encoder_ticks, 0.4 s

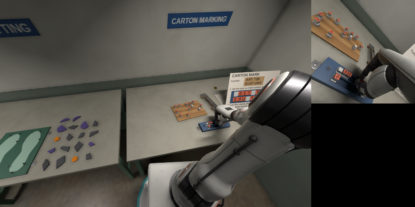R joints 52 11 130 71 31 -135, 451 -328 45, 6 -17 -98, 100 4 5, 0, tips 22 51 176, 23 80 178, 10 64 89, -14 61 79, -31 59 72. Torso joints 463. Base. Camera 20 151 729, 67 -3 -74, -5 -100 0
2638,2171,3530,2852,2399,517,0,22,51,176,23,80,178,10,64,89,-14,61,79,-31,59,72,463,0,0,2048

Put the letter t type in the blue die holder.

2638,2171,3530,2854,2399,516,4,22,49,176,23,83,178,9,64,89,-14,61,79,-30,58,73,463,0,0,2048
